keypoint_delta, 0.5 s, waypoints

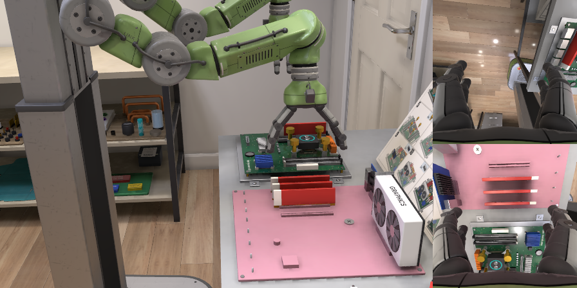R 180 482 1054, 1 98 -21, -100 0 0, 126, tips 18 -81 142, 18 81 143, -18 81 143, -18 -81 143. L 173 420 1534, 0 100 0, 6 0 -100, 126, tips 18 74 147, 18 -74 147, -18 -74 147, -18 74 147. Base. Camera 588, -2 41 91, 100 4 0

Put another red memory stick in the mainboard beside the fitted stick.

R488524404499501499499499499t500500500i500500500m500500500r500500500 L500500500 B500500500
